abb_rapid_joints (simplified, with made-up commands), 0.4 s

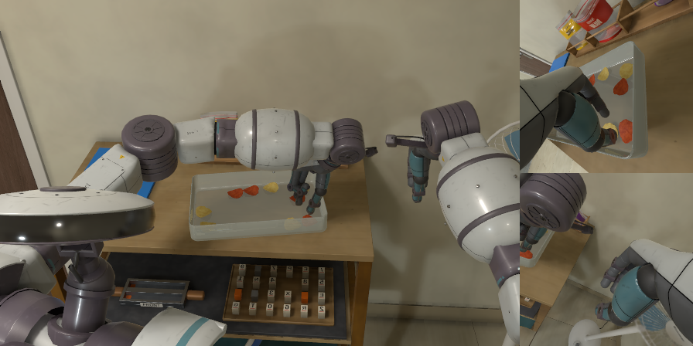R joints 142 74 -85 104 -93 74 -160, 739 -423 228, 0 0 -100, 98 20 0, 31, tips 22 32 153, 30 84 155, 6 83 154. L joints 135 -5 -99 63 80 -114 115, 800 -145 63, -25 9 -96, -53 -84 6, 12, tips 22 -35 153, 23 -82 155, 9 -54 92. Torso joints 285. Camera -256 -485 947, 75 33 -58, 38 -93 -4
T_ROB_R: MoveAbsJ [142.4,73.6,-85.3,103.9,-92.6,73.9,-159.7], v10, fine, tool0;
T_ROB_R: g_MoveTo 30.6;
T_ROB_R: Set_thumb [21.7,32.5,153.5];
T_ROB_R: Set_index [30.1,83.6,154.7];
T_ROB_R: Set_middle [5.7,83.4,154.3];
T_ROB_L: MoveAbsJ [134.8,-4.6,-99.3,63.0,80.3,-114.3,114.7], v10, fine, tool0;
T_ROB_L: g_MoveTo 12.5;
T_ROB_L: Set_thumb [21.8,-35.0,153.2];
T_ROB_L: Set_index [22.8,-81.7,155.3];
T_ROB_L: Set_middle [8.7,-54.2,92.4];
Set_torso [284.9];

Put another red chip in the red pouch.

T_ROB_R: g_MoveTo 30.8;
T_ROB_R: Set_thumb [21.6,32.7,153.4];
T_ROB_R: Set_index [30.1,83.7,154.7];
T_ROB_R: Set_middle [5.7,83.4,154.2];
T_ROB_L: MoveAbsJ [132.7,-5.6,-99.8,61.7,78.9,-113.2,114.9], v80, fine, tool0;
T_ROB_L: g_MoveTo 12.7;
T_ROB_L: Set_thumb [21.7,-35.1,153.3];
T_ROB_L: Set_index [23.0,-82.2,154.9];
T_ROB_L: Set_middle [8.7,-54.5,92.2];
